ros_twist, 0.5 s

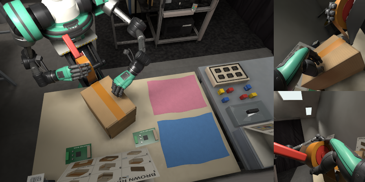R 337 -75 1081, -4 95 -31, 76 23 61, 96, tips 17 -5 124, 21 111 120, 4 113 123, -13 108 121, -29 107 101. L 539 4 1010, 2 -28 -96, -4 96 -28, 10, tips 15 -34 124, 21 -59 125, 4 -59 126, -12 -61 121, -27 -63 109. Base. Camera 930 -169 1711, -41 31 -86, 60 80 0

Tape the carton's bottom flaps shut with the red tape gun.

right_twist: {linear: {x: 0.002, y: 0.001, z: 0.013}, angular: {x: 0.00, y: -0.01, z: 0.00}}
right_gripper: {position: 0.087}
right_thumb: {thumb_x: -0.006, thumb_y: 0.001, thumb_z: -0.001}
right_index: {index_x: 0.000, index_y: 0.000, index_z: 0.000}
right_middle: {middle_x: 0.000, middle_y: 0.000, middle_z: 0.000}
right_ring: {ring_x: 0.000, ring_y: 0.004, ring_z: 0.000}
right_little: {little_x: 0.000, little_y: 0.000, little_z: 0.000}
left_twist: {linear: {x: 0.000, y: 0.000, z: 0.000}, angular: {x: 0.00, y: 0.00, z: 0.00}}
left_gripper: {position: 0.019}
left_thumb: {thumb_x: 0.002, thumb_y: -0.003, thumb_z: 0.000}
left_index: {index_x: 0.000, index_y: 0.000, index_z: 0.000}
left_middle: {middle_x: 0.000, middle_y: 0.000, middle_z: 0.000}
left_ring: {ring_x: 0.000, ring_y: 0.000, ring_z: 0.000}
left_little: {little_x: 0.000, little_y: 0.000, little_z: 0.000}
cmd_vel: {linear: {x: 0.000, y: 0.000}, angular: {z: 0.000}}
